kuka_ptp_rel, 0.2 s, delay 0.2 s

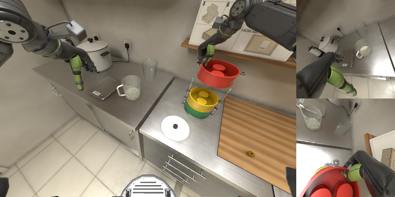R joints 117 38 -107 59 111 -79 -9, 597 -279 286, -23 -13 -96, 85 46 -27, 0, tips 15 41 123, 16 55 124, 7 45 63, -10 42 56, -22 42 51. L joints 97 56 -57 121 79 -104 58, 433 231 317, 0 0 -100, -100 0 0, 96, tips 15 12 123, 21 -106 124, 4 -106 125, -13 -107 122, -28 -104 102. Torso joints 440. Base. Head 0 46. Camera 111 6 541, 69 0 -72, 0 -100 0

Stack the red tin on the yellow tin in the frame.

R: PTP_REL {A1 -2.66, A2 2.03, A3 0.33, A4 3.08, A5 -1.19, A6 3.42, A7 1.25}
R: GRIP(0.3)
R: SET_thumb({thumb_x 1.0, thumb_y 0.5, thumb_z -0.6})
R: SET_index({index_x -0.8, index_y -0.2, index_z 1.1})
R: SET_ring({ring_x -0.3, ring_y 1.2, ring_z -1.1})
L: PTP_REL {A1 -0.02, A2 0.07, A3 0.03, A4 0.03, A5 0.02, A6 0.03, A7 -0.02}
